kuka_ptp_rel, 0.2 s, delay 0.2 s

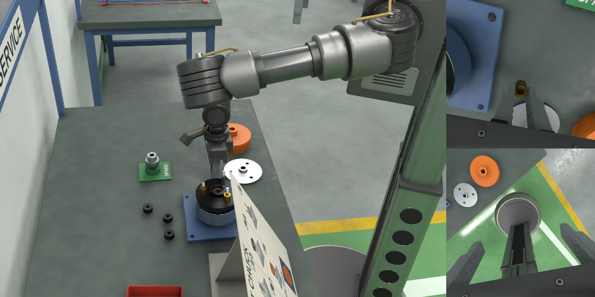R joints 116 14 -71 143 -83 35 -135, 300 -101 410, 0 0 -100, 0 -100 0, 110. L joints 81 30 -118 106 -61 -16 9, 437 227 47, -1 0 -100, 43 -90 -1, 17. Torso joints 891. Base. Camera 130 1256 957, 21 -76 -61, -96 -29 3

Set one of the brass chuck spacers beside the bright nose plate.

R: PTP_REL {A1 -0.08, A2 0.14, A3 -0.09, A4 -0.10, A5 -0.09, A6 -0.05, A7 -0.30}
L: PTP_REL {A1 -0.19, A2 -0.15, A3 -0.01, A4 -0.38, A5 0.11, A6 0.05, A7 -0.19}
L: GRIP(0.0)
